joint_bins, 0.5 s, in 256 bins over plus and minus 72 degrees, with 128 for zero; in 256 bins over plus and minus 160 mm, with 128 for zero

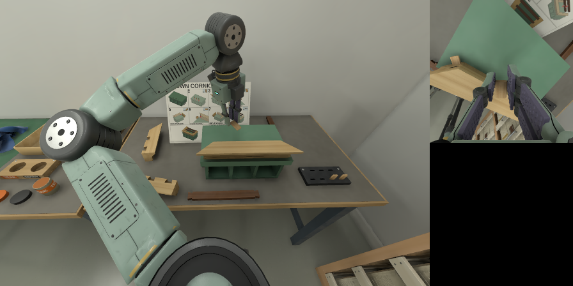R joints -48 106 61 106 68 101 -99, 661 -97 1058, 11 -15 -98, 53 -83 19, 19. Torso joints 616. Base. Camera 238 -7 1350, 72 -6 -69, -8 -100 0

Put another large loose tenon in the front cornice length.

114 131 147 111 110 134 145 0 128 128 128 128
